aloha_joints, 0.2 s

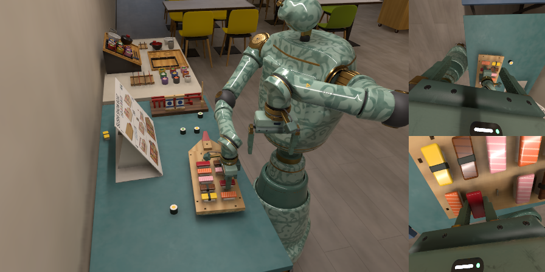R joints 57 -10 -73 61 82 -111 -57, 434 93 852, -1 0 -100, -38 -93 1, 28. L joints 124 58 -106 105 147 -117 145, 439 305 1170, -1 0 -100, 86 -50 0, 110. Torso joints 379. Base. Camera 966 827 1713, -41 -71 -57, -87 49 1
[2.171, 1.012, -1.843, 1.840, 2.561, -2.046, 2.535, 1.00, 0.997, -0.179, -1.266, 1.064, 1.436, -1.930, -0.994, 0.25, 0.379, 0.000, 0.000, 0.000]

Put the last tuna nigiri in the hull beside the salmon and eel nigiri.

[2.170, 1.013, -1.843, 1.839, 2.561, -2.046, 2.535, 1.00, 0.998, -0.178, -1.263, 1.053, 1.431, -1.921, -1.006, 0.20, 0.379, 0.000, 0.000, 0.000]
